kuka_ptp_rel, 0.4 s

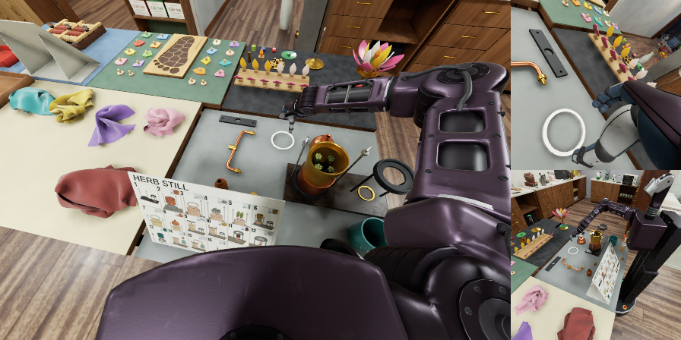R joints 95 40 -123 91 54 -39 69, 582 -166 165, -3 -1 -100, 99 13 -3, 62, tips 13 2 104, 20 76 105, 5 76 105, -8 34 56, -18 33 50. Torso joints 721. Base. Camera 116 -7 664, 47 -3 -88, -7 -100 0

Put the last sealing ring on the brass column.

PTP_REL {A1 -12.90, A2 -8.66, A3 0.96, A4 -20.37, A5 -4.28, A6 7.27, A7 4.89}
SET_torso({t1 1.6})
